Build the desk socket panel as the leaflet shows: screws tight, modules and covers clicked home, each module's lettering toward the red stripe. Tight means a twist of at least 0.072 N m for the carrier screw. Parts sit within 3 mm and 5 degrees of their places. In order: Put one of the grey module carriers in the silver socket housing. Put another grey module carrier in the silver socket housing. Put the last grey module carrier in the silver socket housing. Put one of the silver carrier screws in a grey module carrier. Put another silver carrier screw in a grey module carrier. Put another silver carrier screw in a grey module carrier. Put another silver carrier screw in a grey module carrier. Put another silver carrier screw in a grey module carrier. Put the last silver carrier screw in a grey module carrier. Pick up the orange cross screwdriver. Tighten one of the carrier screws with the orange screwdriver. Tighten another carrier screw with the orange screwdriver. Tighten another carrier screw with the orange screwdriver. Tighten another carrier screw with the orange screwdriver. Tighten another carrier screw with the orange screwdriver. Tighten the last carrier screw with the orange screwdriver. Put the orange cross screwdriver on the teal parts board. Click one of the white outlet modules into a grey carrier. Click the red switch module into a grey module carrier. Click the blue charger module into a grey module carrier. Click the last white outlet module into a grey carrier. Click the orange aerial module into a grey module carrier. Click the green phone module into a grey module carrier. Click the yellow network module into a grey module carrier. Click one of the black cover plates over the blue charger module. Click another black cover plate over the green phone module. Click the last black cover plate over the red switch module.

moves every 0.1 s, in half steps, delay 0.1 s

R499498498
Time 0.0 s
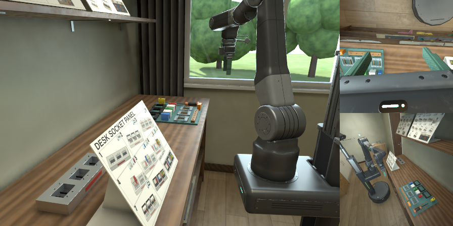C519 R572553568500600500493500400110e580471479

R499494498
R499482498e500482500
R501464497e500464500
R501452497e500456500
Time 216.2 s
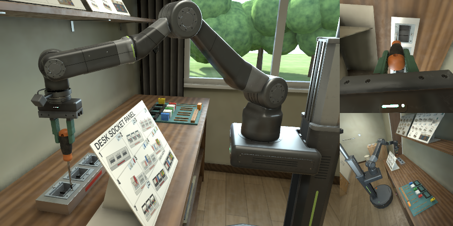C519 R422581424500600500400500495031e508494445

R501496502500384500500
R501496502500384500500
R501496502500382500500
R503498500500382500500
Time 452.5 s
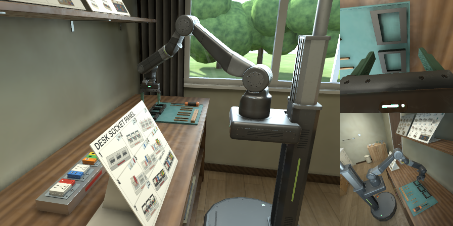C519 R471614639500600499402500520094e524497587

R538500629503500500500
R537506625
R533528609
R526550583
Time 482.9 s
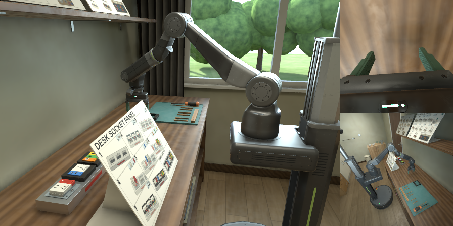C519 R458614581500600500402500521095e511497530

R540498628
R540498628
R539504624
R533526606
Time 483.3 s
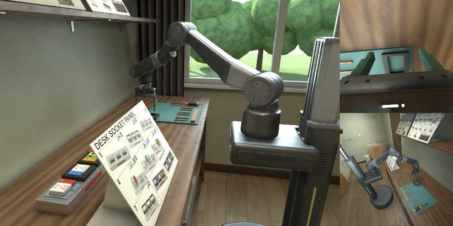C519 R466615609500600500402500521095e515505546

R526548581500498500500
R514546545
R505530514
R502512499
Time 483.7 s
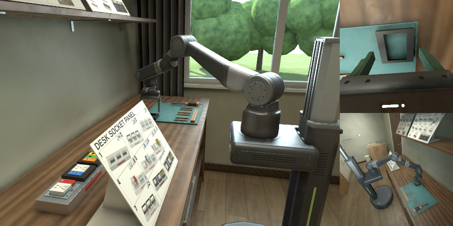C519 R471624624500600499402500520095e517520557

hold
hold
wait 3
R501496494
hold
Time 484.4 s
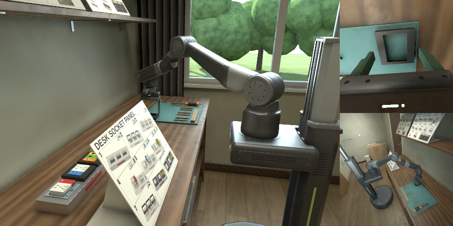C519 R471625624500600500402500520095e517521558

hold
R500498497
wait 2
R502510496
R502524496
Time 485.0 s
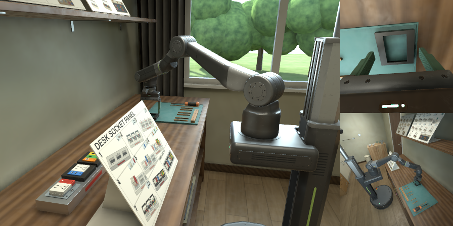C519 R470625624500600500402500520095e517520557

R500528497
R502524499
R502512499
hold
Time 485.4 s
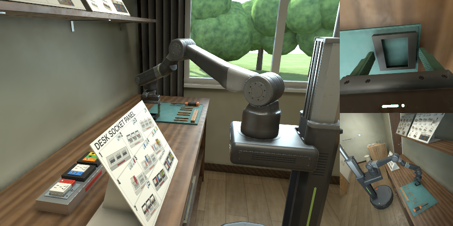C519 R470630624500600500402500520095e516524558

hold
R500498497502500499460
R500498497502500499460
R502498496500500500460
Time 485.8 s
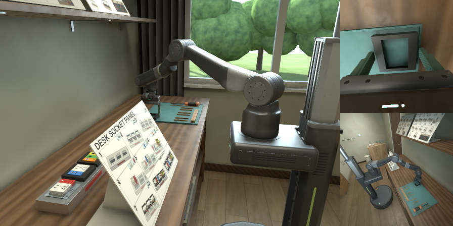C519 R470631624500600500402500520095e516524558

R503498498
R502498499500500500460
R502498499500500500490
R502494499500500500490
